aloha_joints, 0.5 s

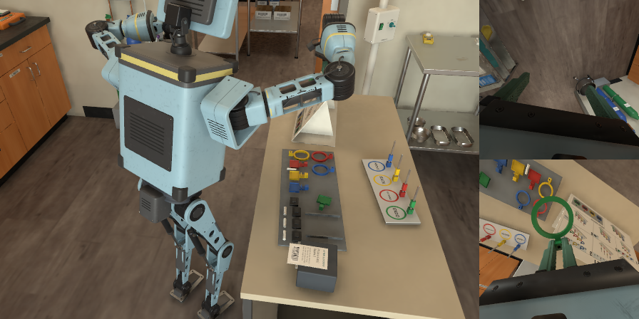R joints 119 46 -88 83 100 -106 58, 508 -309 322, -1 -1 -100, 33 94 -2, 13. L joints 138 79 -113 130 91 -101 52, 337 402 245, 8 22 -97, -6 98 21, 110. Torso joints 499. Base. Camera -812 -932 992, 62 50 -60, 62 -78 -1
[2.405, 1.373, -1.976, 2.269, 1.586, -1.770, 0.901, 1.00, 2.071, 0.801, -1.533, 1.456, 1.746, -1.855, 1.021, 0.12, 0.499, 0.000, 0.000, 0.000]

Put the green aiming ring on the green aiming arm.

[2.406, 1.373, -1.975, 2.270, 1.587, -1.772, 0.902, 1.00, 2.057, 1.093, -1.561, 1.571, 1.699, -1.843, 0.973, 0.00, 0.499, 0.000, 0.000, 0.000]
